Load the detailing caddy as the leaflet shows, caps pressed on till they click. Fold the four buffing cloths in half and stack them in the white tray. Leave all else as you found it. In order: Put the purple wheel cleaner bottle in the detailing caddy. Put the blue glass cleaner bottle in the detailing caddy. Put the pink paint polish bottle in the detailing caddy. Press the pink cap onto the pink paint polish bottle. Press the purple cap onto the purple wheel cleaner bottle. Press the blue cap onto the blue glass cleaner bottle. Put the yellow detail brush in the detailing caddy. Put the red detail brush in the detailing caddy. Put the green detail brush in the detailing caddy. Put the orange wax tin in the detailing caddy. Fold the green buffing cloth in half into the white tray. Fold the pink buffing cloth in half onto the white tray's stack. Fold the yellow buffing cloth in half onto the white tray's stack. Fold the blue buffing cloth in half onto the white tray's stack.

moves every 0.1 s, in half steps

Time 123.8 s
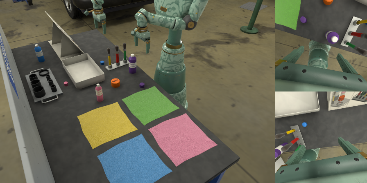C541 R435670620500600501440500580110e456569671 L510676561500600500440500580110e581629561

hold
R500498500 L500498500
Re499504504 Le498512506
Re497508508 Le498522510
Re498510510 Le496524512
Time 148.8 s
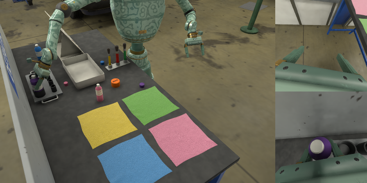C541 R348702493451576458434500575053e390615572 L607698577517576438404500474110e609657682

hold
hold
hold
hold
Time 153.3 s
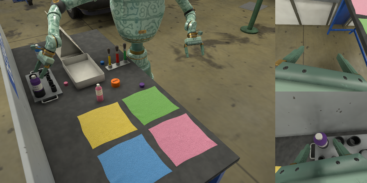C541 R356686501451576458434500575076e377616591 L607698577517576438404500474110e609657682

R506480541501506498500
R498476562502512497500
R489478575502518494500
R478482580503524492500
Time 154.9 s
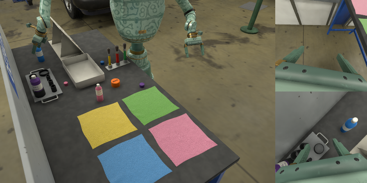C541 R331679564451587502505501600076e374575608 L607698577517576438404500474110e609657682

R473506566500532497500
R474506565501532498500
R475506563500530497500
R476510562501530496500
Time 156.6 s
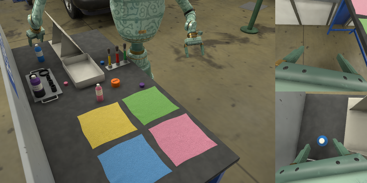C541 R318685599465590527562500579076e372578610 L607698577517576438404500474110e609657682

R495526504
R494542505
R491550509
R491554509500502500500
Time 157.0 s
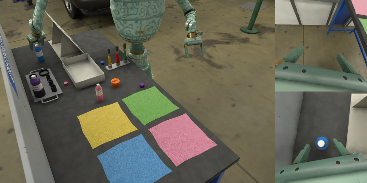C541 R316695600466590527562500579076e371585608 L607698577517576438404500474110e609657682

R491552509
R493546507
R495538507
R495528507
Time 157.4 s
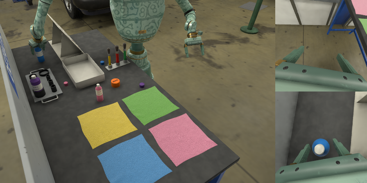C541 R315704602466590527562500578076e370594605 L607698577517576438404500474110e609657682

R497520505
R499510502
hold
R500500500
hold
R500500500500500500494
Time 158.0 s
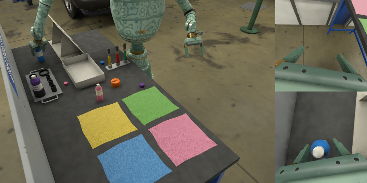C541 R314706602466590527562500578076e370597605 L607698577517576438404500474110e609657682

hold
R500498500500500500494
hold
R500500500500500500494
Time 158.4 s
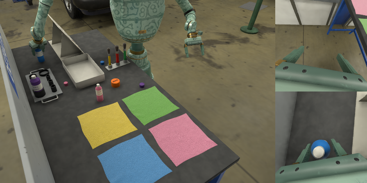C541 R314706602466590527562500578065e370597605 L607698577517576438404500474110e609657682

hold
R500500500500500500494
hold
R502498501500500500494
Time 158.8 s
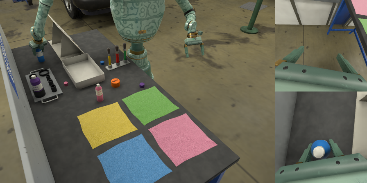C541 R314706602466590527562500578053e370597605 L607698577517576438404500474110e609657682

hold
R500500500500500500494
hold
hold
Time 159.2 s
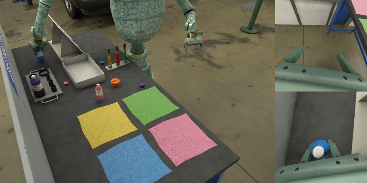C541 R314706602466590528562500578045e370597605 L607698577517576438404500474110e609657682

hold
R498500499499500502494
R498496499
R498478499
R501452498
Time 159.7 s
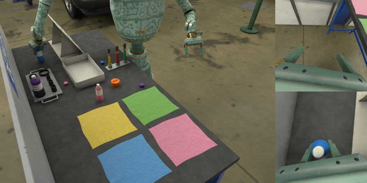C541 R314705602465590527562500578045e370595605 L607698577517576438404500474110e609657682

R503426495
R505414489501498498500e506432523
R508434479501488498500e506448523
R509462470500478500500
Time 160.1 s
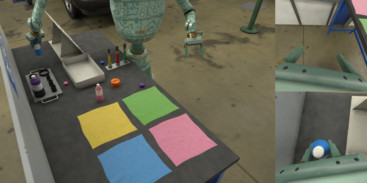C541 R315689599465590526559500581045e371582609 L607698577517576438404500473110e609657682

R513478460500470500500
R516484453500468500500
R519486445500466500500
R524490438500466500500
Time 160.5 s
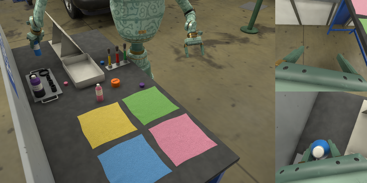C541 R318686589460590517539500592045e372578610 L607698577517576438404500474110e609657682

R526492432500468500500
R528492429498468499500
R528492425498466499500
R528494425499468502500
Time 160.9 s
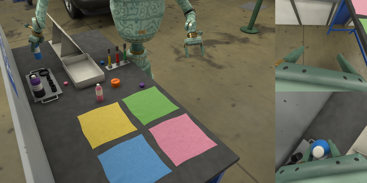C541 R324684573457590506514500599045e372578608 L607698577517576438404500474110e609657682

R528494425499468502500
R527496424500468500500
R526496425500468500500
R523496428500466500500
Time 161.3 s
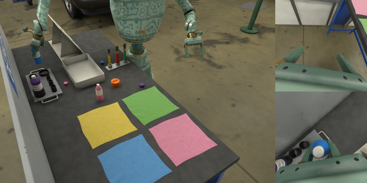C541 R330684557456590496490499599045e372582606 L607698577517576438404500474110e609657682

R521496432498466499500
R521498432497466500500
R521500432499468502500
R521500432500468500500
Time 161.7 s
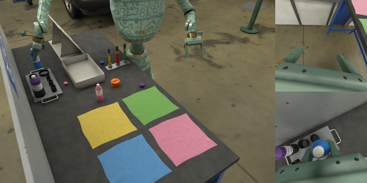C541 R335684542459590485465500594045e371588604 L607698577517576438404500474110e609657682

R518500432500468500500
R517500431497466500500
R511502432497466500500
R506504433500468500500
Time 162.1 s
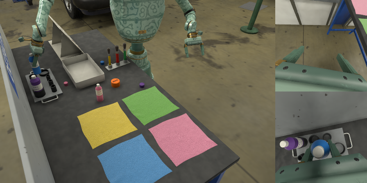C541 R338685526464590475443500582045e372597600 L607698577517576438404500474110e609657682

R498508440500476500500
R493514451499486502500
R489518463499492502500
R490518476
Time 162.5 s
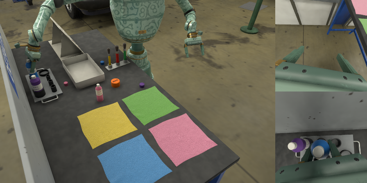C541 R337688515468590471432500574045e374609594 L607698577517576438404500474110e609657682

R494510488
hold
hold
R500498503
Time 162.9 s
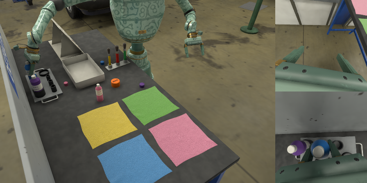C541 R337690513468590470432500573045e375612593 L607698577517576438404500474110e609657682

R502500501
R503500500
R504500498
R507500497
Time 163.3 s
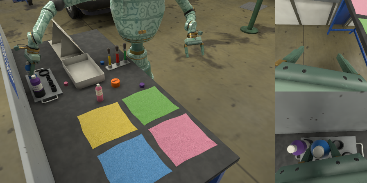C541 R337690513468590471432500573045e375612593 L607698577517576438404500474110e609657682

R507502497
R503502500
R500502500
R499504502
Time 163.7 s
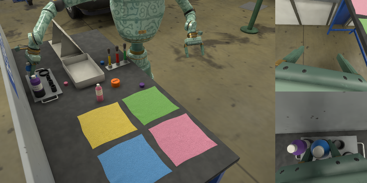C541 R338691513468590470432500573045e376613592 L607698577517576438404500474110e609657682

R500508500
R502508501
R502508501
R499508502
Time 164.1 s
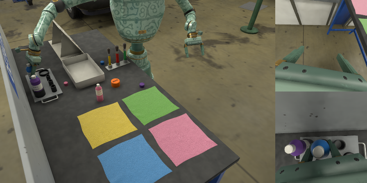C541 R338694513468590470432500573045e376614592 L607698577517576438404500474110e609657682

R499508502
R502508501
R502508501
R500508500
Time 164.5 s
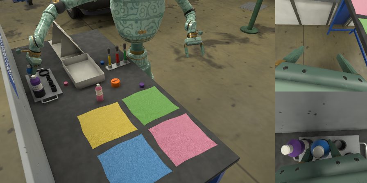C541 R338696513468590470432500573045e376615591 L607698577517576438404500474110e609657682

R500508500
R500508500
R502508501
R502508501
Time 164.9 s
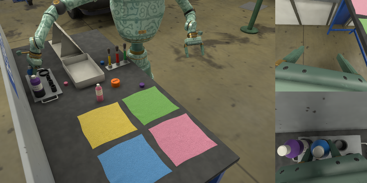C541 R338698513468590470432500573045e377617591 L607698577517576438404500474110e609657682

R500508500
R499508502
R500508500
R502508501
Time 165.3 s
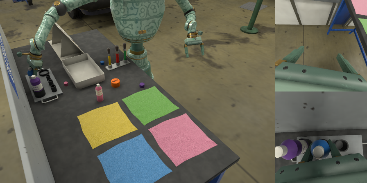C541 R338700513468590470432500573045e378619590 L607698577517576438404500474110e609657682

R502508501
R499508502
R500508500
R500508500
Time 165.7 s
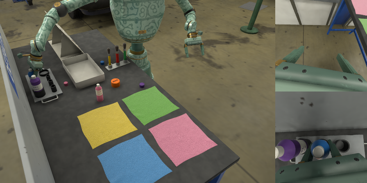C541 R338703513468590470432500573045e379620590 L607698577517576438404500474110e609657682

R502508501
R502508501
R500510500
R500498500
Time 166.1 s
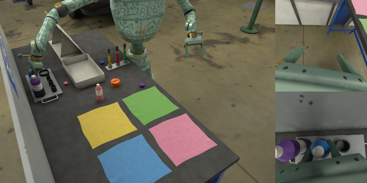C541 R338703513467590470432500574045e379621589 L607698577517576438404500474110e609657682

hold
hold
hold
hold
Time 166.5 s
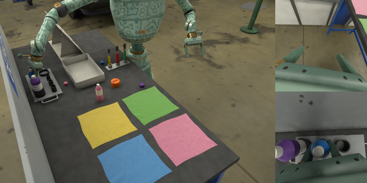C541 R338703513468590470432500573045e379621589 L607698577517576438404500474110e609657682

hold
R500500500500500500513
hold
hold
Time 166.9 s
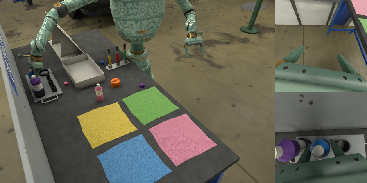C541 R338703513468590470432500573058e379621589 L607698577517576438404500474110e609657682

hold
hold
hold
hold
R509484511
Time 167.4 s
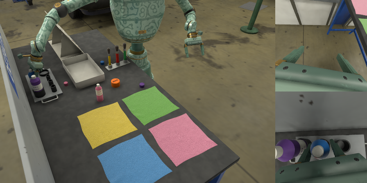C541 R338703513468590470432500573058e379621589 L607698577517576438404500474110e609657682

R520466524
R535450537
R547442541
R560444540500496500500
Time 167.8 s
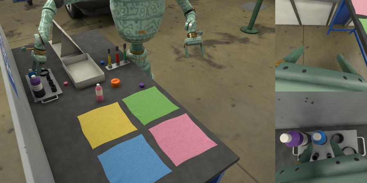C541 R345693519467590470432500574058e373606597 L607698577517576438404500474110e609657682

R570454532500492500500
R579464509498488499500
R584474485500486500500
R583480468500486500500
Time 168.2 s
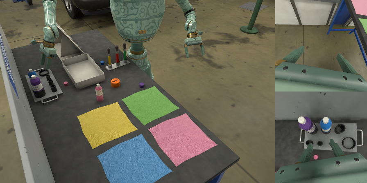C541 R361685522469589467427500568058e372596600 L607698577517576438404500473110e609657682

R583484458499486502512
R581486454497488500500
R583488455497488500500
R582490457499488502500
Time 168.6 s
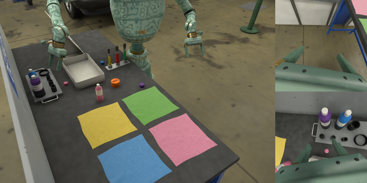C541 R379682512472589463420500561070e373605596 L607698577517576438404500474110e609657682

R583494458499488502500
R584498461497488500500
R584500464497488500500
R585500467497488500500
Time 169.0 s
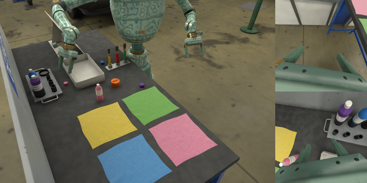C541 R397682504475588460415500553070e378618589 L607698577517576438404500474110e609657682

R586502468498488499500
R586504468500488500500
R585504469499488502500e544536458
R588506469497488500500
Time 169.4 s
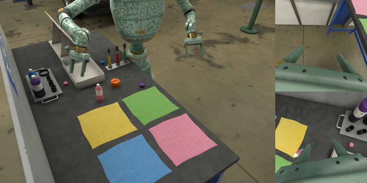C541 R416683497478588457411500545070e388628580 L607698577517576438404500473110e609657682

R585508469497488500500
R585512469497488500500
R585512469497488500500
R574514474499490502500
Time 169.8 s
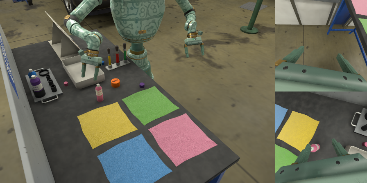C541 R435685490482587454407500537070e400635571 L607698577517576438404500474110e609657682

R564514479500492500500
R546510486498494499500
R533508491
R516502494
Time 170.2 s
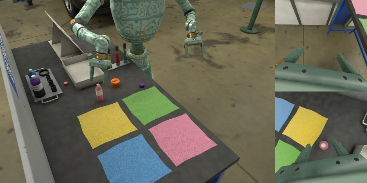C541 R446688486484587453405500533070e408638567 L607698577517576438404500474110e609657682

R504500498500498500500
hold
hold
R498512499
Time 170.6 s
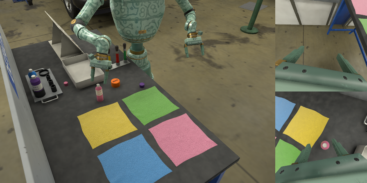C541 R447688486484587453405500532070e408638567 L607698577517576438404500474110e609657682

R497528500
R497542500
R494552498
R493558500
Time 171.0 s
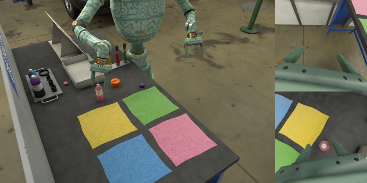C541 R446697486484587453405500532070e410641568 L607698577517576438404500474110e609657682

R494558501
R496550499
R496540499
R497532500
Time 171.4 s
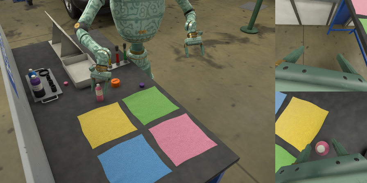C541 R445708485484587453405500532070e413645569 L607698577517576438404500474110e609657682

R497522500
R497510500499500502500
hold
hold
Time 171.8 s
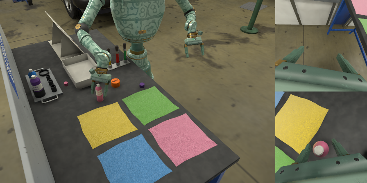C541 R444711485484586452405500532070e413646569 L607698577517576438404500474110e609657682

hold
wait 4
R500498500500500500495
hold
R500500500500500500495
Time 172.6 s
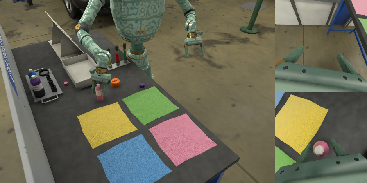C541 R444711485484586452405500532059e413646569 L607698577517576438404500474110e609657682

R500500500
R500500500500500500495
hold
R500498500500500500495
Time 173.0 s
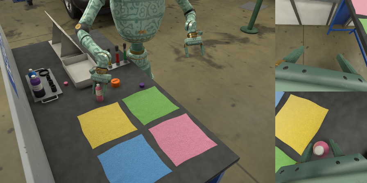C541 R444711485484586452405500532049e414646569 L607698577517576438404500474110e609657682

hold
R500500500500500500495
hold
R499500502500500500495
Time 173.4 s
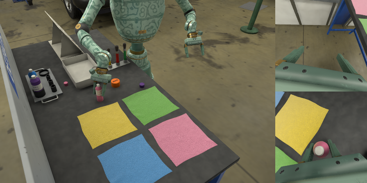C541 R444711485484586452405500532040e414646569 L607698577517576438404500474110e609657682

hold
R500498500500500500495
hold
R502498501500500500495
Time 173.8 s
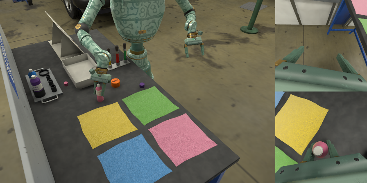C541 R444711485484586453405500532037e414646569 L607698577517576438404500474110e609657682

hold
R499500502500500500495
hold
R500498500
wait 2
R499478502e487488498
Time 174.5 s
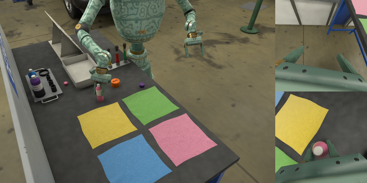C541 R445710485484587453405500532037e414646569 L607698577517576438404500474110e609657682

R496452502
R492430501
R483418503
R464428516500506500500
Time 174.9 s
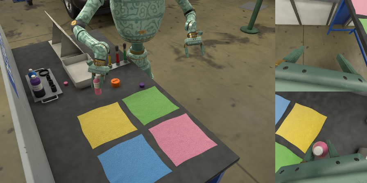C541 R443697486484586452405500532037e408641569 L607698577517576438404500474110e609657682

R443448529500512500500
R428466540500512500500
R421478547500512500500
R420486551500510500500
